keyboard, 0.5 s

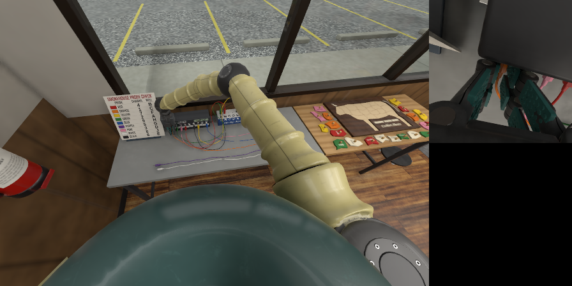R -298 781 645, 0 100 0, 99 0 16, 12. Base. Head -6 55. Camera 827, 0 82 57, 100 0 0

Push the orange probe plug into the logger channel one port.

> a1 w8 x12
